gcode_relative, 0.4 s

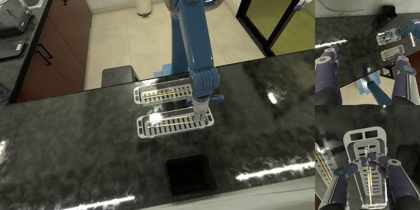R 651 -130 72, 1 6 -100, 100 -9 0, 3, tips 0 -10 146, 12 9 147, -12 10 147. L 573 201 395, 39 -42 -82, -33 -89 30, 126, tips 0 75 145, 12 -74 147, -12 -74 147. Camera 918 -295 668, -50 1 -86, 16 98 -8

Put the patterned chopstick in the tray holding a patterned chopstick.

T1 G91 G1 X-0.5 Y-2.1 Z-19.8 A0.3 B0.0 C-0.6 S0.3
